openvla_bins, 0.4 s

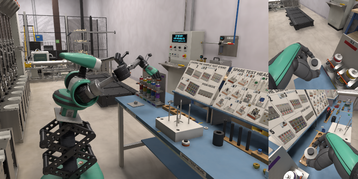R 201 -91 1713, 48 71 52, 56 21 -80, 24, tips 15 19 124, 15 72 125, 6 45 63, -10 42 56, -22 42 51. L -57 -180 2054, 56 76 33, 24 23 -94, 24, tips 15 -19 124, 15 -72 125, 6 -45 62, -10 -42 56, -22 -42 51. Base. Camera 1407, 0 -97 -25

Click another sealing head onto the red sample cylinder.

128 128 128 128 128 128 23 128 128 128 128 128 128 128 128 128 128 128 128 128 128 128 142 126 136 128 128 128 24 128 128 128 128 128 128 128 128 128 128 128 128 128 128 128 128 128 128
